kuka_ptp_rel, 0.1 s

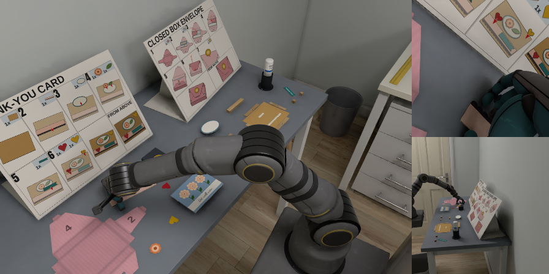R joints -32 35 -10 88 -36 37 73, 579 156 -2, 0 0 -100, 92 -39 0, 24, tips 13 14 90, 14 64 91, 6 37 61. Torso joints 426. Base. Camera 77 498 765, 38 -62 -69, -85 -52 0

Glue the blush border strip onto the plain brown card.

PTP_REL {A1 0.42, A2 -2.06, A3 -0.35, A4 2.22, A5 -0.13, A6 -0.44, A7 -0.45}
GRIP(22.7)
SET_thumb({thumb_x -0.1, thumb_y 1.0, thumb_z -0.1})
SET_index({index_x 0.6, index_y -1.2, index_z -0.2})
